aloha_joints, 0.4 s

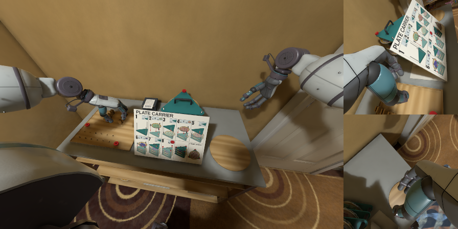R joints 93 40 -81 79 93 -94 102, 748 -171 290, -34 63 -70, 30 -63 -71, 44, tips 22 26 153, 30 90 154, 6 90 154. L joints 55 107 -67 123 115 -34 -40, 413 486 224, 0 -1 -100, -75 66 -1, 44, tips 21 -26 153, 30 -90 155, 6 -90 155. Torso joints 556. Base. Head 22 46. Camera 120 30 707, 65 26 -72, 37 -93 0
[0.956, 1.870, -1.172, 2.150, 2.006, -0.586, -0.698, 0.37, 0.021, -0.026, 0.153, 0.030, -0.090, 0.155, 0.006, -0.090, 0.155, 1.630, 0.698, -1.405, 1.380, 1.618, -1.640, 1.781, 0.37, 0.022, 0.026, 0.153, 0.030, 0.090, 0.154, 0.006, 0.090, 0.154, 0.556, 0.000, 0.000, 0.000, 0.384, 0.798]

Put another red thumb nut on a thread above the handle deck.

[0.950, 1.864, -1.390, 2.102, 2.102, -0.444, -0.956, 0.37, 0.021, -0.026, 0.153, 0.030, -0.090, 0.155, 0.006, -0.090, 0.155, 1.630, 0.697, -1.405, 1.379, 1.618, -1.641, 1.780, 0.37, 0.022, 0.026, 0.153, 0.030, 0.090, 0.155, 0.006, 0.091, 0.154, 0.556, 0.000, 0.000, 0.000, 0.383, 0.798]
